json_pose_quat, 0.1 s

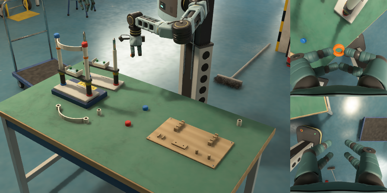R 429 -500 1050, 0 0 -100, 29 -96 0, 29, tips 18 -23 131, 19 23 131, -19 23 131, -19 -22 131. L 384 115 940, 0 0 -100, -39 -92 0, 19, tips 18 17 108, 19 -17 108, -19 -8 103, -19 8 103. Base. Camera 1188 1710 1787, -40 -75 -52, -88 47 0
{"right": {"position": [0.429, -0.500, 1.050], "rotation": [0.000, 0.989, 0.145, 0.000], "gripper": 0.029, "thumb": [0.018, -0.023, 0.131], "index": [0.019, 0.023, 0.131], "middle": [-0.019, 0.023, 0.131], "ring": [-0.019, -0.022, 0.131]}, "left": {"position": [0.384, 0.115, 0.940], "rotation": [0.002, -0.980, 0.201, 0.000], "gripper": 0.019, "thumb": [0.018, 0.017, 0.108], "index": [0.019, -0.017, 0.108], "middle": [-0.019, -0.008, 0.103], "ring": [-0.019, 0.008, 0.103]}, "base": [0.000, 0.000, 0.000]}

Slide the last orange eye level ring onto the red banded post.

{"right": {"gripper": 0.030, "ring": [-0.019, -0.023, 0.131]}, "left": {"position": [0.419, 0.085, 1.007], "rotation": [0.002, -0.970, 0.243, 0.000], "gripper": 0.004, "thumb": [0.018, 0.010, 0.104], "index": [0.019, -0.006, 0.102], "middle": [-0.019, -0.007, 0.103], "ring": [-0.019, 0.007, 0.103]}}
